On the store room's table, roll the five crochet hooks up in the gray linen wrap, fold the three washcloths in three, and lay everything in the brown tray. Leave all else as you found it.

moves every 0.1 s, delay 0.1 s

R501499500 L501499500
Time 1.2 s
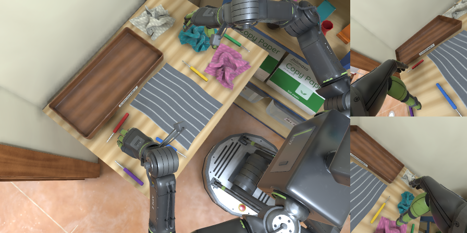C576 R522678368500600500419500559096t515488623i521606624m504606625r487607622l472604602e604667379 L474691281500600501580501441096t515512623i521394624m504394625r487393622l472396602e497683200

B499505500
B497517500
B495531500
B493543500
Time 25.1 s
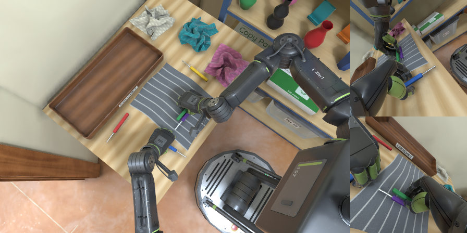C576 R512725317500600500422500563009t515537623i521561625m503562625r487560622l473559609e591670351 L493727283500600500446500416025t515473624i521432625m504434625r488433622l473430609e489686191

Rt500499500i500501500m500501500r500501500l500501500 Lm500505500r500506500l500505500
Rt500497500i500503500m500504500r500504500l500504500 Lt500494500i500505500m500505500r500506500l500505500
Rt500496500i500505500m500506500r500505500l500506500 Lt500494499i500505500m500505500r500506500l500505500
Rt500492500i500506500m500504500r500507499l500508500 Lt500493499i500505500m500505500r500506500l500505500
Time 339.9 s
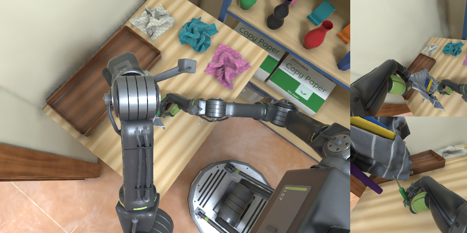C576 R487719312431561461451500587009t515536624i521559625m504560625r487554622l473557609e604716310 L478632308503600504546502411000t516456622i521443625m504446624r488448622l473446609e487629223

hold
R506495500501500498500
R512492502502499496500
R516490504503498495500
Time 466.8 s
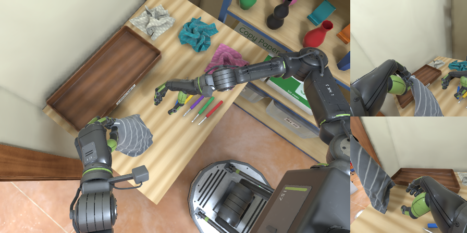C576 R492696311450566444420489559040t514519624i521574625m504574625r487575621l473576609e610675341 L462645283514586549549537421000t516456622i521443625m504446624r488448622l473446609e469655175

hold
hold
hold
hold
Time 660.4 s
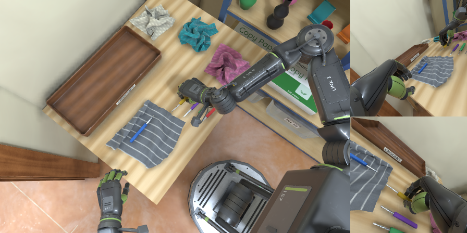C576 R511717326492599508425489566008t516536623i521559625m504559624r487557622l473557609e597648343 L459703251515589543530538412025t515473624i521434626m504433625r487433622l472431609e484674137

R478495479505496506500e475503493
R476496479504496507500e473504491
R476499479504496506500
R475499479504496506500
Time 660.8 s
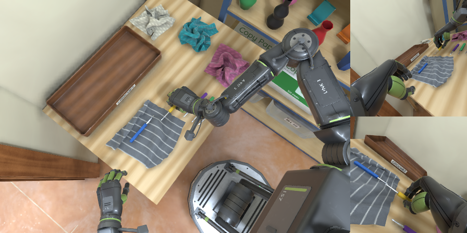C576 R499714316481597515423476559008t516536623i521559625m504559624r487557622l473557609e584649339 L459703251515589543530538412025t515473624i521434626m504433625r487433622l472431609e484674137

R475501479504496506500
R476501480504497506500e473508486
R476501480504497506500e475507486
R477502481503497505500e476509485
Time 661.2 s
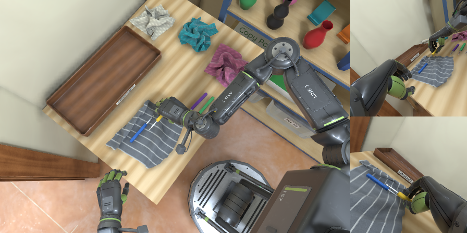C576 R489715309474595519422468554008t516536623i521559625m504559624r487557622l473557609e575652335 L459703251515589543530538412025t515473624i521434626m504433625r487433622l472431609e484674137

R478502482503498505500e478509485
R480505484502498504500e480510485
R482505486501499503500e482507486
R489513490
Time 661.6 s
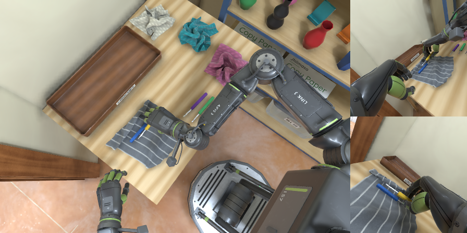C576 R477717300466592521423460549008t516536623i521559625m504559624r487557622l473557609e564656328 L459703251515589544530538412025t515473624i521434626m504433625r487433622l472431609e484674137

R494516494
R498515497
R499513499
R500507499
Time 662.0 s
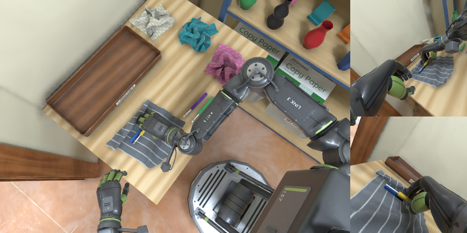C576 R474724298466591522423460549008t516536623i521559625m504559624r487557622l473557609e562662325 L459703251515589543530538412025t515473624i521434626m504433625r487433622l472431609e484674137

R501501500
R502499500t499506498i499495498m500499500r501500500
hold
hold
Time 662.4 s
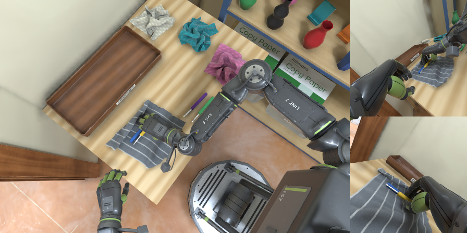C576 R474725297466591522423459549008t516536623i521559625m504559624r487558622l473557609e562662325 L459703251515589543530538412025t515473624i521434626m504433625r487433622l472431609e484674137

hold
hold
hold
Rt500503500i500498500
Rt501500500i500499500m500499500r500499500
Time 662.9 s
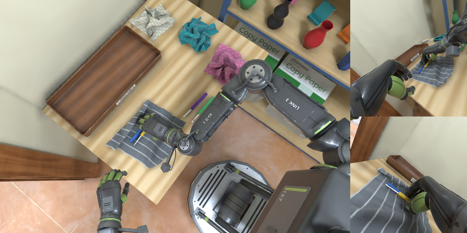C576 R474725297466591522423459549008t515536623i521559625m504559625r488558622l473557609e562662325 L459703251515589543530538412025t515473624i521434626m504433625r487433622l472431609e484674137

Rt500498500i500502500m500502500r500502500l500502500
Rt500497500i500504500m500504500r500504500l500504500
hold
Rm500503500r500505500l500505500
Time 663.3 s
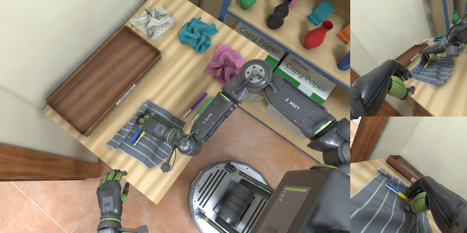C576 R474725297466591522423459549015t515533624i521562625m504562625r488561622l473560609e562662325 L459703251515589543530538412025t515473624i521434626m504433625r487433622l472431609e484674137

Rt500498500i500502500m500502500r500504500l500508500
Rt500497500l500506500
Rm500501501
Rr499501500
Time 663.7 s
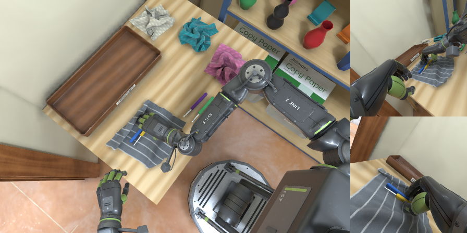C576 R474725297466591522423459549019t515530624i521564625m504564625r488565622l473567609e562662325 L459703251515589543530538412025t515473624i521434626m504433625r487433622l472431609e484674137

R502496500
R502490499t500499501
R504483499e500488502
R507480499
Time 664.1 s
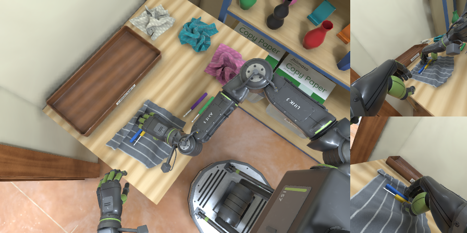C576 R475721297466591522423459549021t515529624i521564625m504564626r487566622l473567609e562660325 L459703251515589543530538412025t515473624i521434626m504433625r487433622l472431609e484674137

R513482502499501499500
R520487507498503497500
R525492513497504495500
R527494517496505494500e519491514
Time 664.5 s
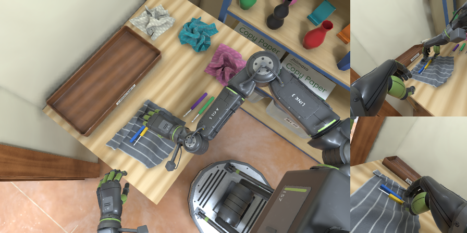C576 R482716300470593520423464553021t515529625i521564625m504564626r487566622l473567609e567655330 L459703251515589543530538412025t515473624i521434626m504433625r487433622l472431609e484674137

R529495519495505494500i500501500m500501500l500501500e521490514
R530496519495505494500e522489514
R531498519496505494500
R531497519496504494500
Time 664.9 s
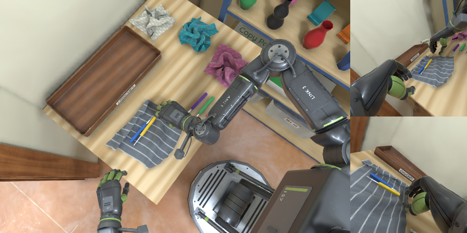C576 R493715307479596516425473560021t515529625i521565625m504565626r487566622l473568609e574652335 L459703251515589543530538412025t515473624i521434626m504433625r487433622l472431609e484674137

R531497519496504494500
R531499519495503494500
R531501518495503494500e529494510
R530502516496503495500e527495508
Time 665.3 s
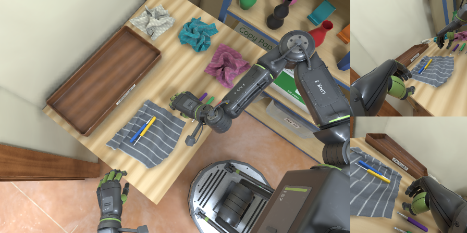C576 R506715314488599511426484565022t515529625i521565625m504565626r487566622l473568609e586650340 L459703251515589543530538412025t515473624i521434626m504433625r487433622l472431609e484674137

R529503515496503496500t500499500e529496508
R527504515496502496500
R524505515497502496500
R520508514
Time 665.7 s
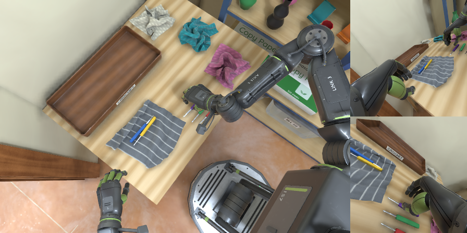C576 R519717322495600505428493569022t515528625i521565625m504565626r487566622l473568609e601649344 L459703251515589543530538412025t515473624i521434626m504433625r487433622l472431609e484674137

R515510511499500499500
R508513507
R503510504
hold
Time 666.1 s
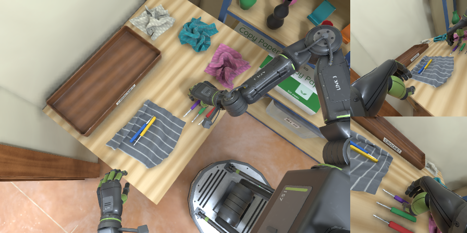C576 R523722325496600504428495569022t515528625i521565625m504565626r487566622l473568609e606651345 L459703251515589543530538412025t515473624i521434626m504433625r487433622l472431609e484674137

R501500500
hold
hold
R501502499
R501505499
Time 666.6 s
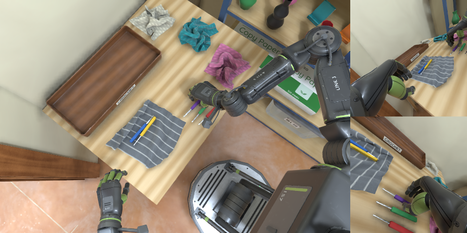C576 R523723325496600504428494569022t515528625i521565625m504565626r487566622l473568609e606652345 L459703251515589543530538412025t515473624i521434626m504433625r487433622l472431609e484674137

R501508500
R501509500
R501509500e495502499
R501507500
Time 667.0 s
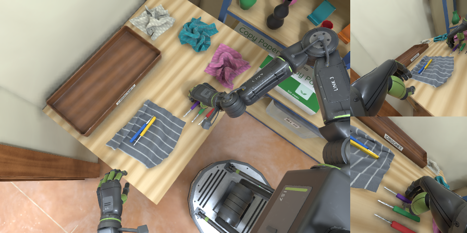C576 R524726325496600504428495569022t515528625i521565625m504565626r487566622l473568609e606653345 L459703251515589543530538412025t515473624i521434626m504433625r487433622l472431609e484674137

hold
hold
R501500500t500502500m500499500r500498500l500498500
Rt500506498i500498499m500498499
Rt501508498i500497499r500496500l500496500
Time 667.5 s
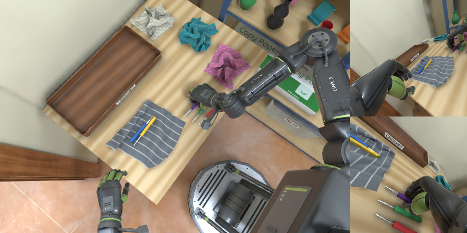C576 R523727325496600504428494569022t515528625i521565625m504565626r487565622l473567609e605653345 L459703251515589543530538412025t515473624i521434626m504433625r487433622l472431609e484674137

Rt501509498i500496499m500497499
Rt501506499
Rt499498501i500499501m500498500
Rt499496501i500502501m500501501r500498500l500498500
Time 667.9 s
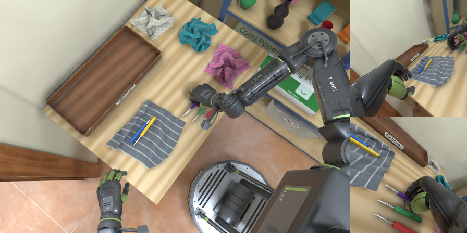C576 R523728325496600504428494569011t516536623i521562625m504562625r487562622l473564609e605653345 L459703251515589543530538412025t515473624i521434626m504433625r487433622l472431609e484674137

Rt500501500i500500499m500501500
Rt501507498i500497499m500498499r500497500l500497500
Rm500497499
Rt499496501i500504501m500496500
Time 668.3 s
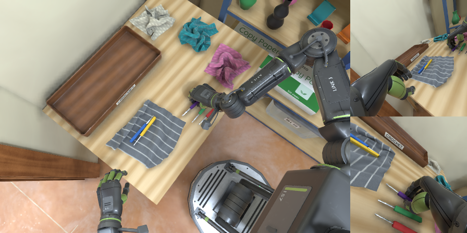C576 R523728325496600504428494569009t516537623i521562625m504561624r487559622l473561609e605653345 L459703251515589543530538412025t515473624i521434626m504433625r487433622l472431609e484674137

Rt499496501i500502501m500502501
Rt500502500i500499500m500502500
Rt501508498i500495499m500500499r500499499
hold
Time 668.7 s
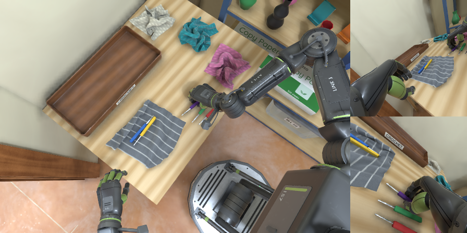C576 R523728325496600504428494569010t516537623i521562625m504562624r487558622l473561609e605653345 L459703251515589543530538412025t515473624i521434626m504433625r487433622l472431609e484674137

Rm500498500r500498499l500499500
Rr500499500
Ri500496499
Rm500499500
